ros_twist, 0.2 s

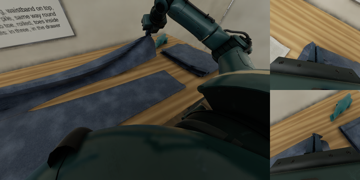R 579 -405 1019, 66 -20 -72, -27 -96 1, 4. L 574 516 975, 63 20 -75, 30 -95 0, 3. Base. Head -30 50. Camera 96 -38 1210, 56 -32 -77, -50 -87 0

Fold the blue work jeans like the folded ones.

right_twist: {linear: {x: -0.031, y: 0.001, z: 0.019}, angular: {x: -0.01, y: -0.02, z: 0.00}}
right_gripper: {position: 0.000}
left_twist: {linear: {x: -0.021, y: 0.000, z: 0.013}, angular: {x: 0.00, y: 0.00, z: 0.00}}
left_gripper: {position: 0.000}
cmd_vel: {linear: {x: 0.000, y: 0.000}, angular: {z: 0.00}}
head: {pan: 0.00, tilt: 0.00}
